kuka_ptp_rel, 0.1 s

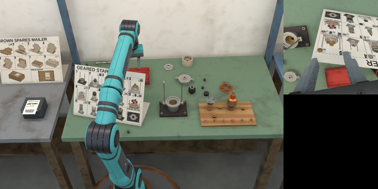R joints 31 -22 100 1 102 -17, 359 -176 345, 0 1 -100, 24 97 1, 45. Base. Camera -941 152 1391, 71 -19 -68, -33 -94 -7

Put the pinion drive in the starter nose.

PTP_REL {A1 2.58, A2 1.47, A3 -0.82, A4 -0.01, A5 -0.64, A6 -2.59}
